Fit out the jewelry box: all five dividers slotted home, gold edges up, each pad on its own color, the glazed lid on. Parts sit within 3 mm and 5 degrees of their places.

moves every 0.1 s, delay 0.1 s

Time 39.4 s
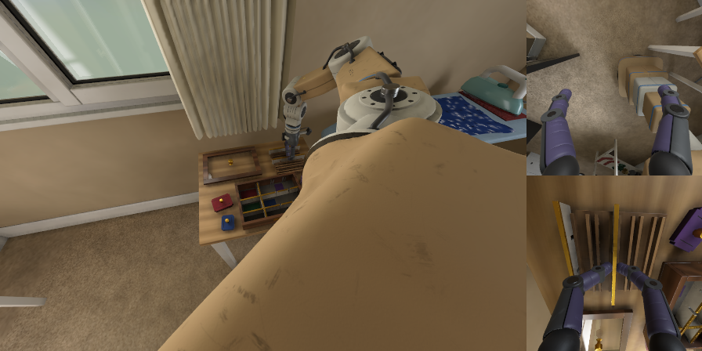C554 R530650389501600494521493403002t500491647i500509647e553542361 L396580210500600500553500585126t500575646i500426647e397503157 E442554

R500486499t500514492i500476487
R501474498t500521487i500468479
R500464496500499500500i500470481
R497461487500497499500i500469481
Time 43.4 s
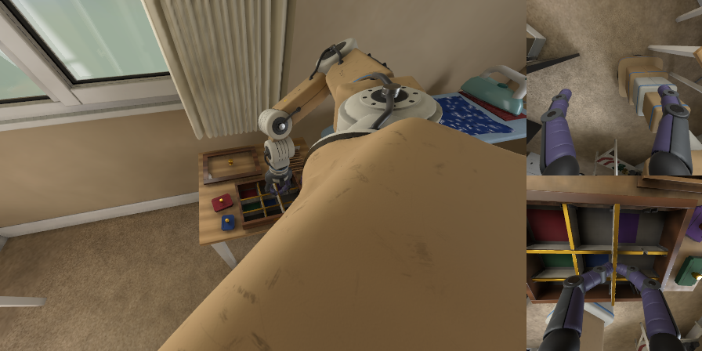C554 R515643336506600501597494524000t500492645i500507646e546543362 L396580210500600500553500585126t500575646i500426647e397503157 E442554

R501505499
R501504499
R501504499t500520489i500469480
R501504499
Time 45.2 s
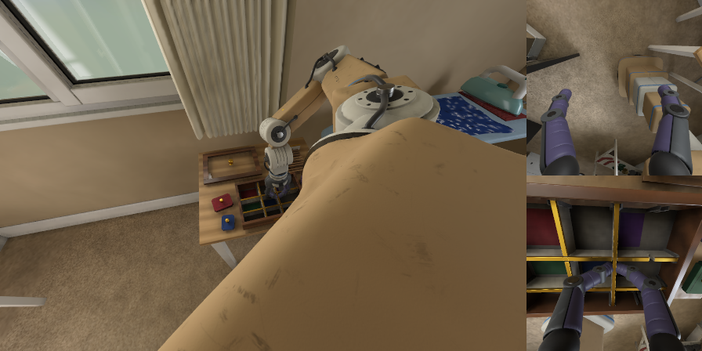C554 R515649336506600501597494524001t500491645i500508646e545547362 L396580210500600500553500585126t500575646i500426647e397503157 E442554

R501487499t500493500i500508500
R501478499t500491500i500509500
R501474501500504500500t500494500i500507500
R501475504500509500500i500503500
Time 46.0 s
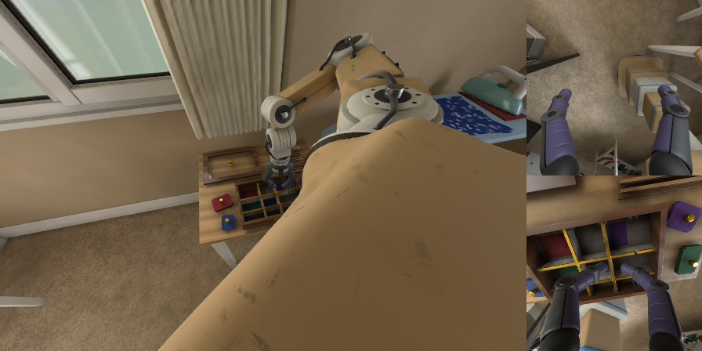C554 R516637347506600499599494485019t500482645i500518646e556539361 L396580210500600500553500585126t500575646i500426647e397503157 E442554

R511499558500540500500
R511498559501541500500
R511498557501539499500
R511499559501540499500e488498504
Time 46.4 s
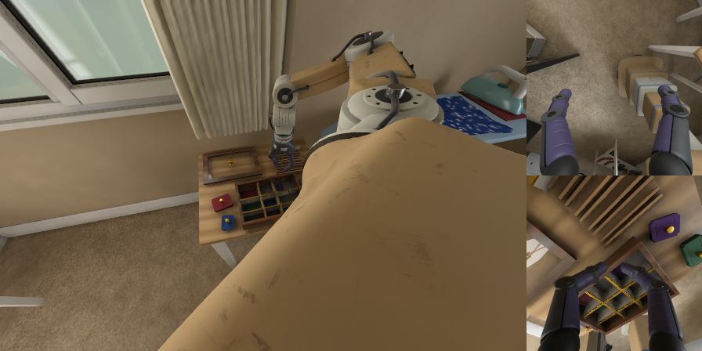C554 R520637370505600495577493437019t500482645i500518646e559538359 L395580210500600500553500585126t500575646i500426647e397503157 E442554

R511503557501538499500
R510507557501535500500
R510514550501527499500
R509517540501519499500
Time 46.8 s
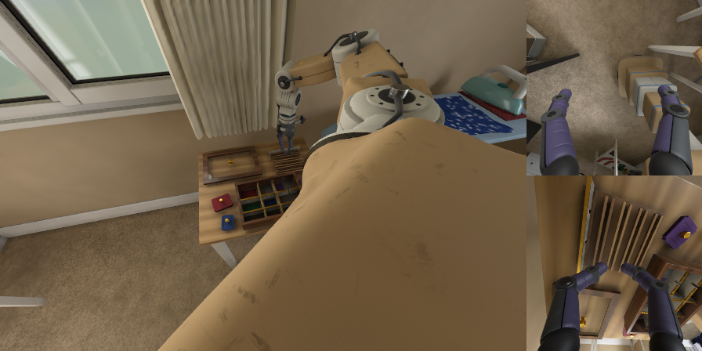C554 R525639394502600492533492406019t500482645i500518646e547541362 L395580210500600500553500585126t500575646i500426647e397503157 E442554

R506514526502510499500
R503509514
hold
R500500500
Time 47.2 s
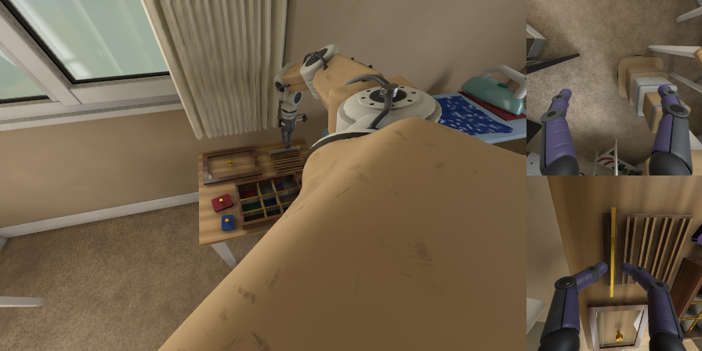C554 R527645405502600493521493402019t500482645i500518646e536547362 L396580210500600500553500585126t500575646i500426647e397503157 E442554

hold
hold
hold
hold
R500498497
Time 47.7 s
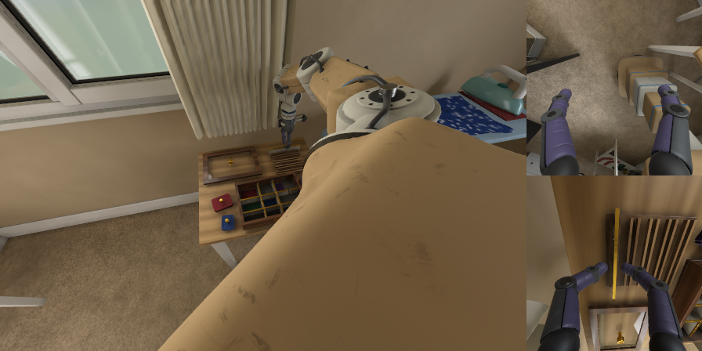C554 R527645405502600493521493403019t500482645i500518646e536548362 L396580210500600500553500585126t500575646i500426647e397503157 E442554

hold
hold
hold
R500501497t500504500i500496500
R499505496
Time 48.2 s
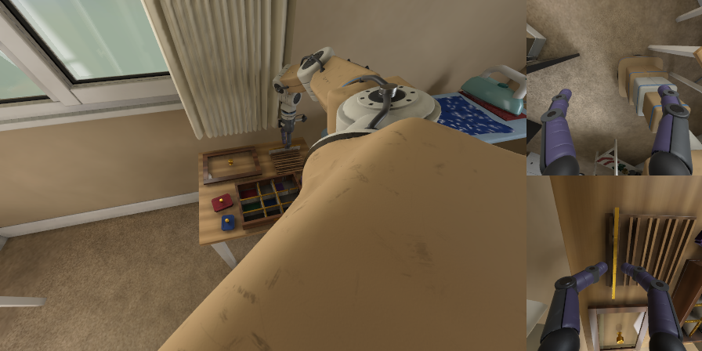C554 R526645405502600493521493403019t500482645i500517646e536548362 L396580210500600500553500585126t500575646i500426647e397503157 E442554

R499506497500499501500i500496500
R500505498t500504500i500495500
R501503498500500500500
R501501498t500504500i500495500
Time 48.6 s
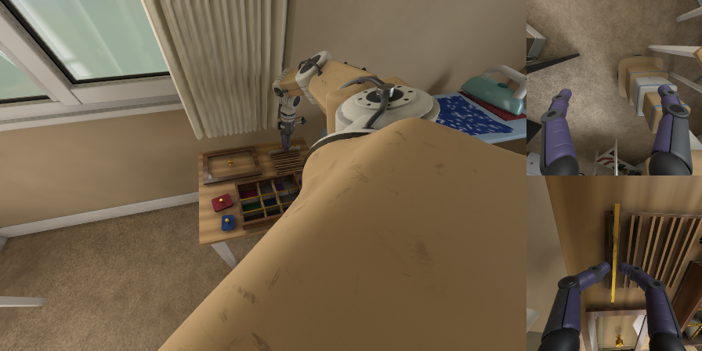C554 R526649404501600493522493403008t500487645i500512646e535550361 L396580210500600500553500585126t500575646i500426647e397503157 E442554

R500501498t500504500i500495500
R500499498t500504501i500495500
R500493498t500502499i500495498
R501486498t500510495i500483491
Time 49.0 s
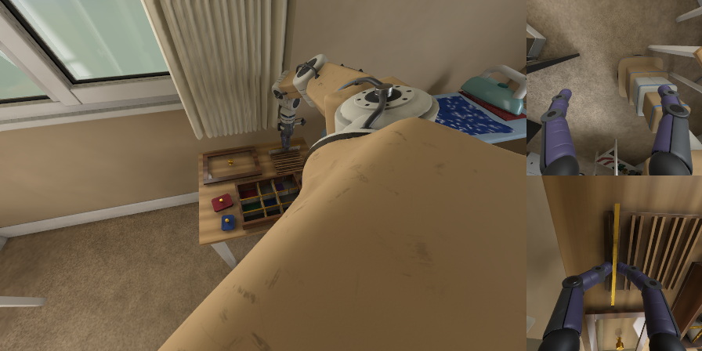C554 R526649404501600493522493403002t500490647i500509647e535550361 L396580210500600500553500585126t500575646i500426647e397503157 E442554

R501475497t500518490i500472483
R501465495t500520488i500470481
R500461487500502500500t500520489
R501463476500506500500
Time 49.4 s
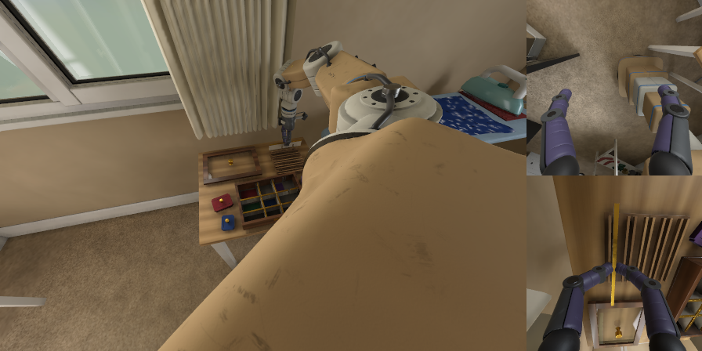C554 R526638403501600494521493403000t500492645i500507646e545540362 L396580210500600500553500585126t500575646i500426647e397503157 E442554

R502473460499515500500
R502483447499525501500
R501492440499533501500
R501497436499539501500
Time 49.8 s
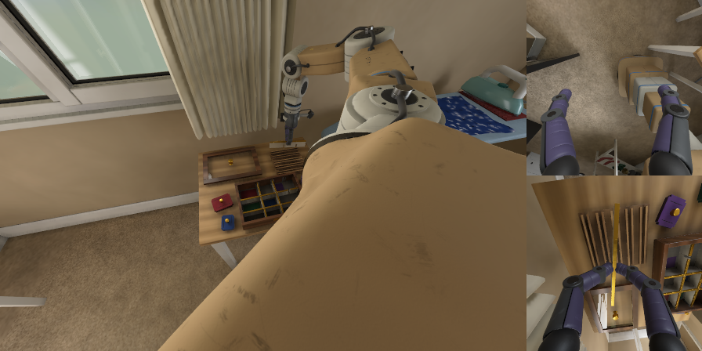C554 R527628386499600494494494400000t500492645i500507646e566535357 L396580210500600500553500585126t500575646i500426647e397503157 E442554

R501499436499542501500
R502499436499542501500
R501499435499543502500e521501486 Le499500501
R501500438499542502500e514503490
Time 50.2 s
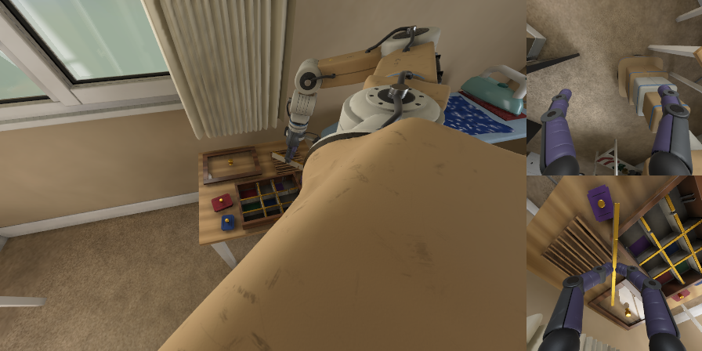C554 R527628359495600498438495422000t500492645i500507646e578535350 L395580210500600500553500585126t500575646i500426647e397503157 E442554

R500503448499540502500e505503496
R502507460498536501500
R500512478498525501500
R500516490499516500500
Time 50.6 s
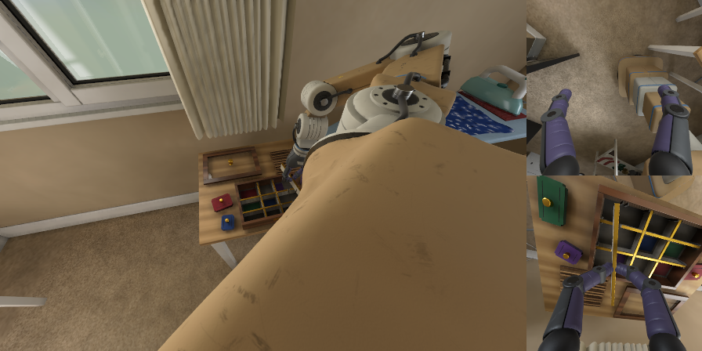C554 R527630341492600501406493466000t500492645i500507646e578536350 L395580210500600500553500585126t500575646i500426647e397503158 E442554

R501514497500508500500
R502509498
R501504499
hold
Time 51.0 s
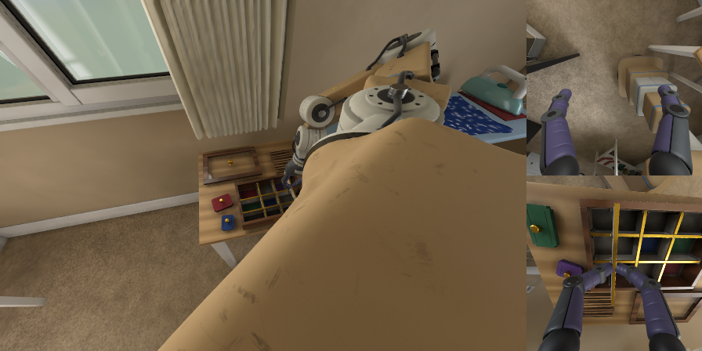C554 R527636339493600502403493476000t500492645i500507646e576536351 L395580210500600500553500585126t500575646i500426647e397503157 E442554

hold
hold
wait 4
R500498500500500501500
R500498501499499503500
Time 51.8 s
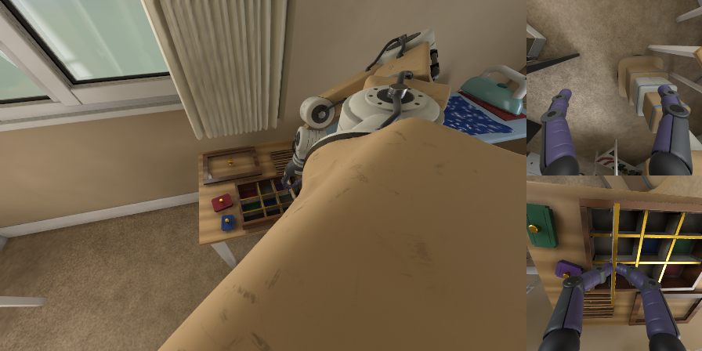C554 R527636340492600502403493476000t500492645i500507646e577536351 L395580210500600500553500585126t500575646i500426647e397503158 E442554

R500500501500499504500
R500503499502500503500
R500504498503500501500
R501504497504500501500
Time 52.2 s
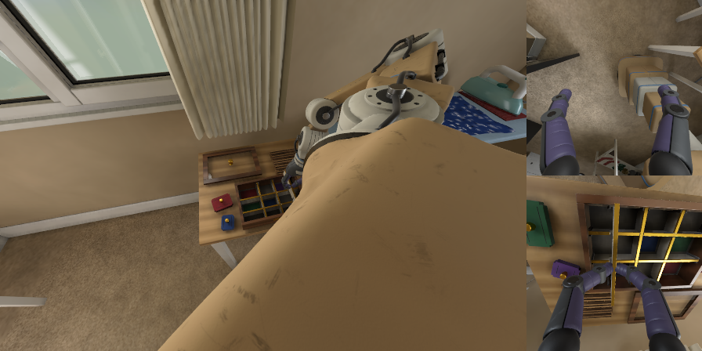C554 R527638340488599503404489475000t500492645i500507646e578536350 L395580210500600500553500585126t500575646i500426647e397503158 E442554

R501504497504500501500
R501504497503500501500
R501502497
R501501497
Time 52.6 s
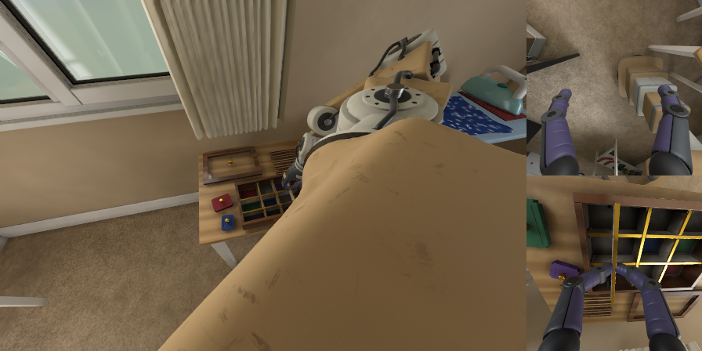C554 R527640339487599507404489474000t500492645i500507646e578536350 L395580210500600500553500585126t500575646i500426647e397503158 E442554

R501502498497500499500
R501503500494500499500
R500504501493500498500
R500504501493500498500
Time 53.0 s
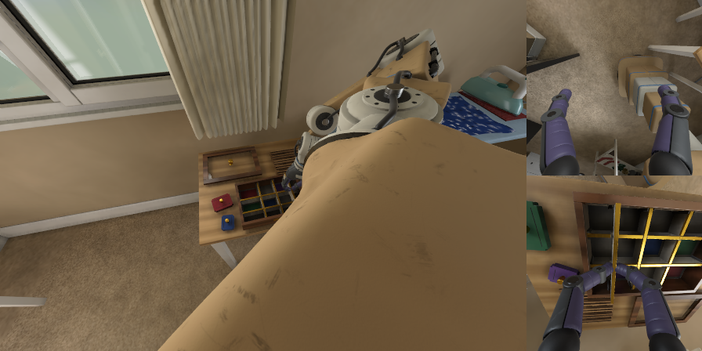C554 R527641339489599500404489475000t500492645i500507645e577537351 L395580210500600500553500585126t500575646i500426647e397503158 E442554

R500504501
R500499499502500501500
hold
hold
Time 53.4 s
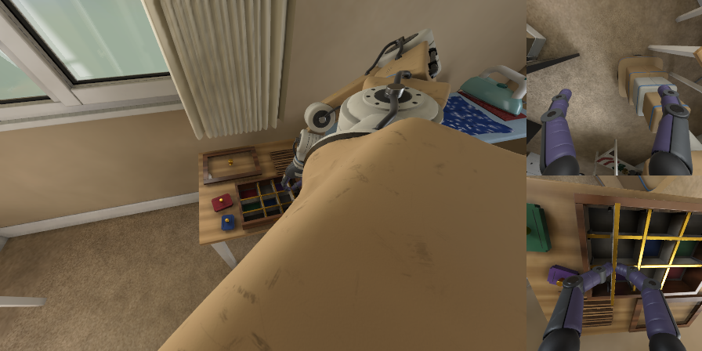C554 R527641340489599499404489475000t500492645i500507645e577536351 L395580210500600500553500585126t500575646i500426647e397503158 E442554

hold
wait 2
R501497499
R501494500501500500500
R500490500
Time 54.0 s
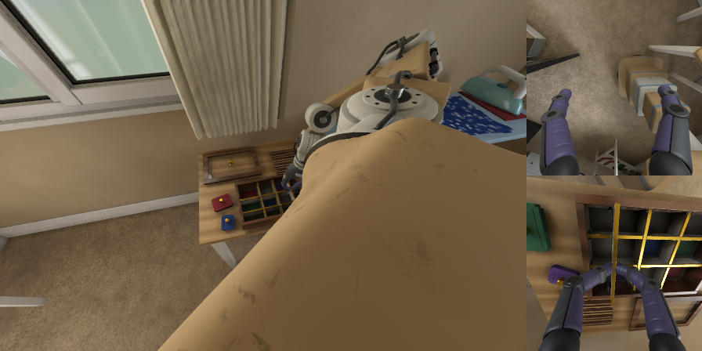C554 R527640340489599500404489475000t500492645i500507645e577536351 L395580210500600500553500585126t500575646i500426647e397503158 E442554

R500487500501500500500
R500489500501500500500
R500492500
hold
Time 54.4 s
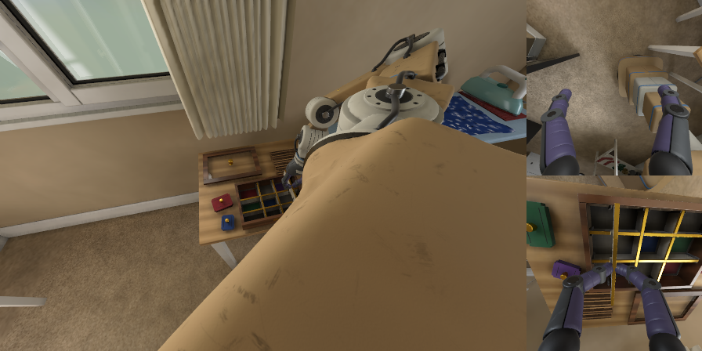C554 R527636340489599501404489475000t500492645i500507645e579536349 L395580210500600500553500585126t500575646i500426647e397503158 E442554

hold
hold
R501500499499500499500
R501502499497500498500
R500504499495500498500
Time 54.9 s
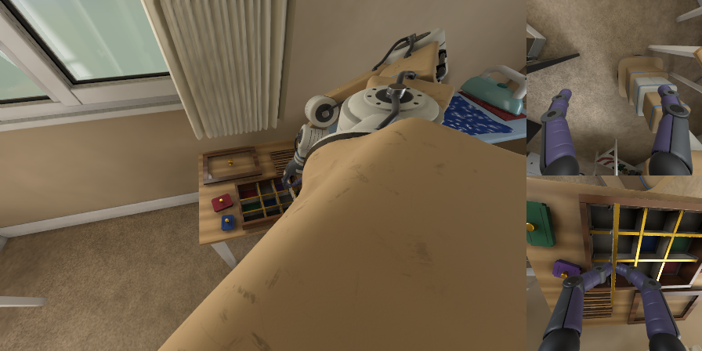C554 R527637340490599499404490475000t500492645i500507645e578536350 L395580210500600500553500585126t500575646i500426647e397503158 E442554

R500504500494500499500
R500504500494500499500
R500504499495501499500
R500504500496500499500
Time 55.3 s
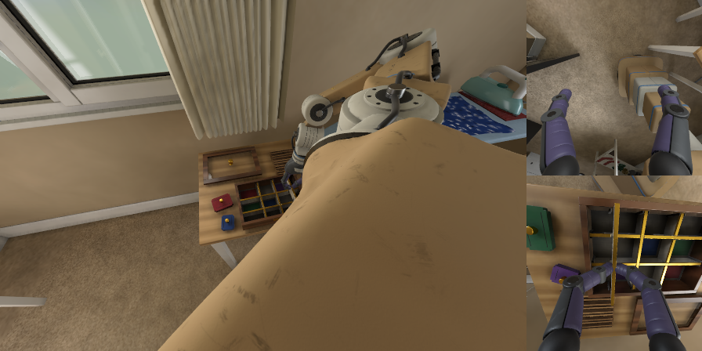C554 R527639340492599491403490476000t500492645i500507645e575536352 L395580210500600500553500585126t500575646i500426647e397503158 E442554

R499502501
R500501500501500500500
R500502499504500501500
R500503498507500502500
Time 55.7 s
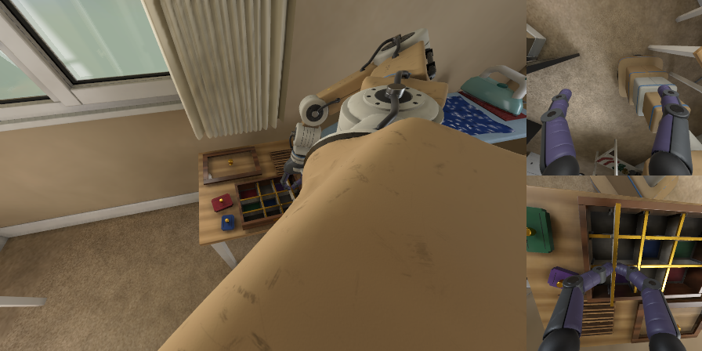C554 R527641340493599489403490476000t500492645i500507645e574537353 L395580210500600500553500585126t500575646i500426647e397503158 E442554

R501504498508500502500
R501503497507500502500
R501502497
R501501497500500500500
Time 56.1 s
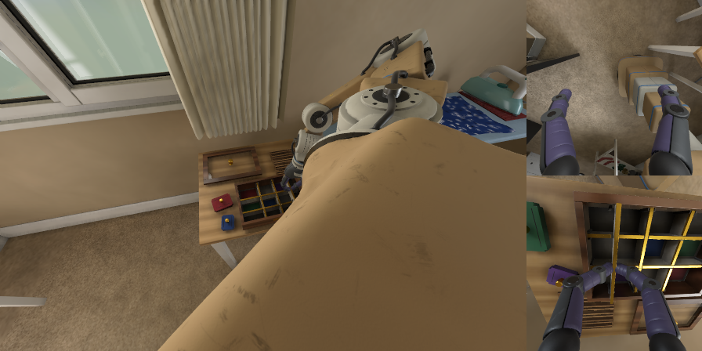C554 R527642340490599499404490475000t500492645i500507645e575537352 L395580210500600500553500585126t500575646i500426647e397503158 E442554

R501503498
R501505498
R501498499
R501498498
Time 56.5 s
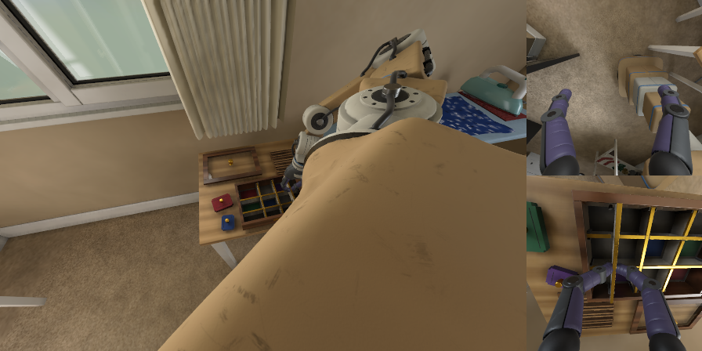C554 R527643340490600499404490475000t500492645i500507645e575537353 L395580210500600500553500585126t500575646i500426647e397503158 E442554

hold
hold
hold
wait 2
R501500498501499498500
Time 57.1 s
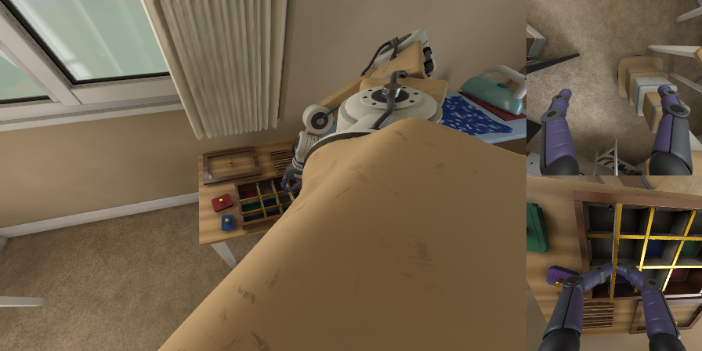C554 R527643340490599499404490475000t500492645i500507645e575537352 L395580210500600500553500585126t500575646i500426647e397503158 E442554

R501501497502498496500
R500502498502498496500
R501505498
R501507498
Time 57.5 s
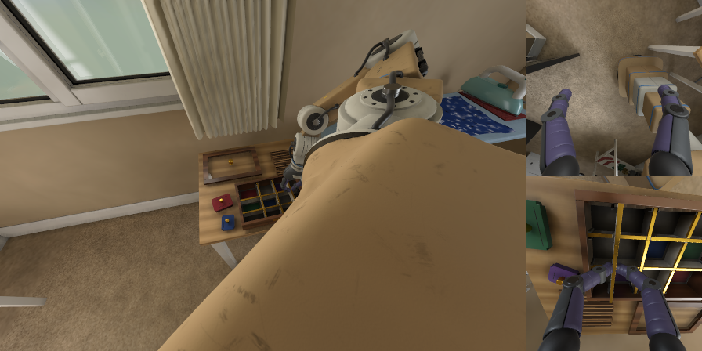C554 R527643340494600501404495473000t500492645i500507645e571538355 L395580210500600500553500585126t500575646i500426647e397503158 E442554

R501498499
hold
hold
R501499499
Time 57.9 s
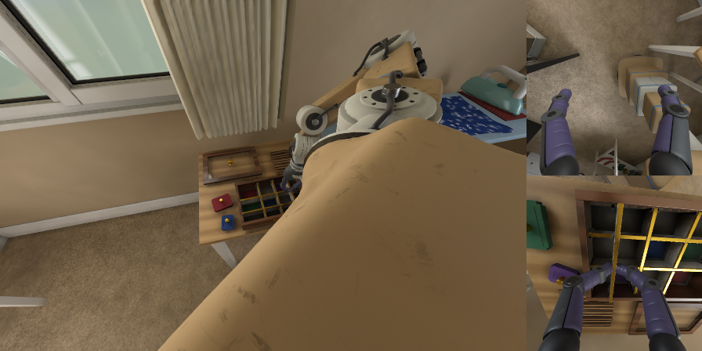C554 R527643340494600501404495473000t500492645i500507645e571538354 L395580210500600500553500585126t500575646i500426647e397503158 E442554

hold
hold
R501497499501499499500
R500496499502499498500
R500495499502499497500
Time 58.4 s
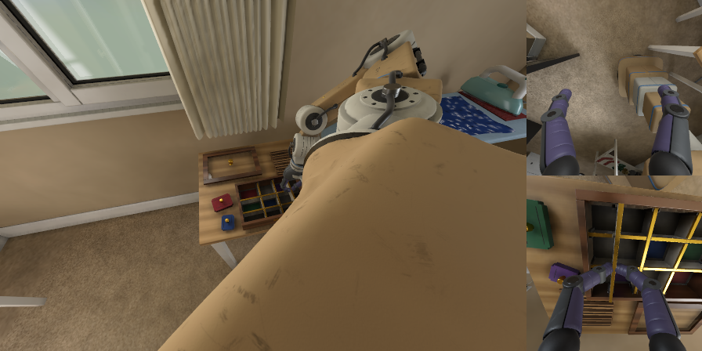C554 R527643340496600502404497472000t500491645i500507645e570538355 L395580210500600500553500585126t500575646i500426647e397503157 E442554

R500494499503499497500
hold
hold
hold
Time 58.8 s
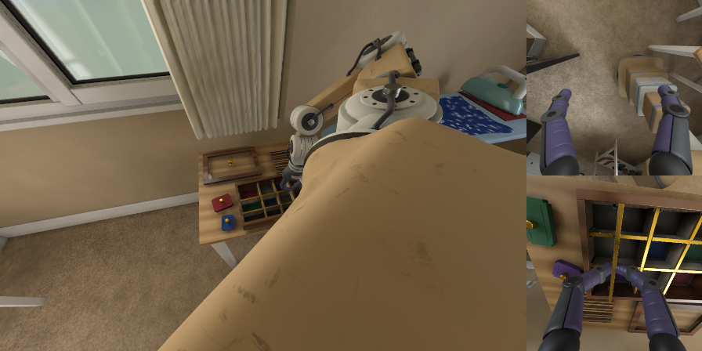C554 R527642340499600504404500472000t500491645i500507645e567539356 L395580210500600500553500585126t500575646i500426647e397503157 E442554

R500499499
R500500499
R500500499
R500500499
hold
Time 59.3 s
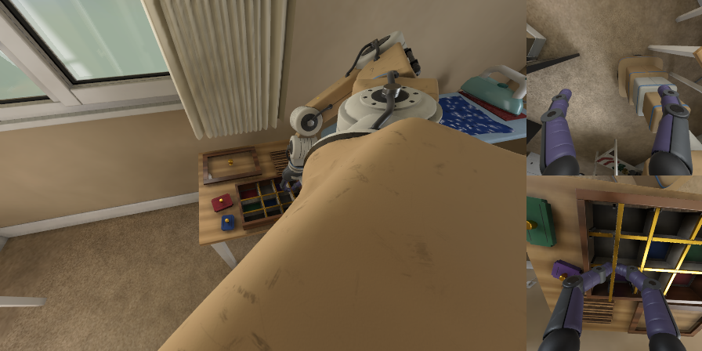C554 R527643340499600504404500471000t500491645i500507645e567539356 L395580210500600500553500585126t500575646i500426647e397503157 E442554

hold
Rt500511495i500484492
Rt500499500i500499500
Rt500498500i500502500
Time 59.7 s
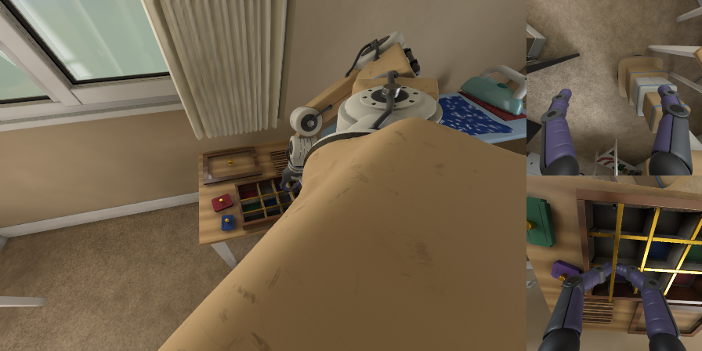C554 R527643340499600504404500472000t500490645i500507645e567539356 L395580210500600500553500585126t500575646i500426647e397503158 E442554

Rt500496500i500504500
Rt500490500i500512500
Rt500476500i500525501
Rt500474500i500530501
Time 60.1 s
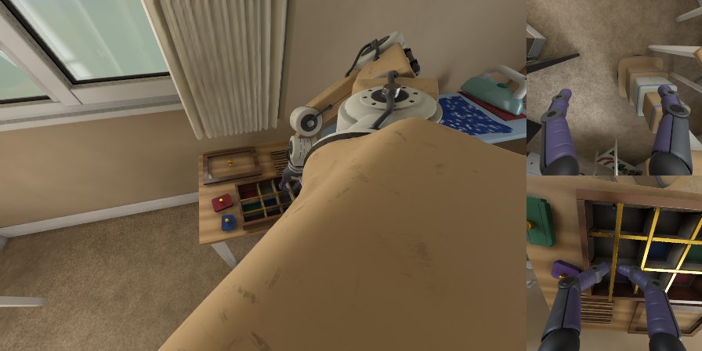C554 R527643340499600504404500472024t500478646i500519646e567539356 L395580210500600500553500585126t500575646i500426647e397503158 E442554

R501499498t500481500
Rt500491500i500512500
hold
hold
